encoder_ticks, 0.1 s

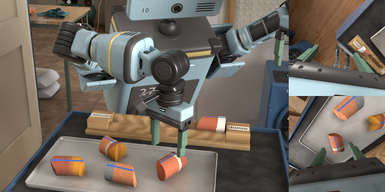R joints 152 23 -119 72 -57 87 102, 595 -180 90, 0 0 -100, -88 -47 0, 73. L joints 161 34 -101 76 -59 111 -136, 511 234 247, -1 0 -100, 0 -100 0, 110. Torso joints 370. Base. Camera 1418 -517 614, -87 29 -40, 32 95 0
3780,2312,697,2869,1395,3037,3214,73,3885,2431,900,2907,1379,3311,505,110,370,0,0,2048

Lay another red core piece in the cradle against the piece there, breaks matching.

3763,2319,691,2893,1382,3009,3226,73,3885,2430,900,2907,1379,3311,505,110,370,0,0,2048
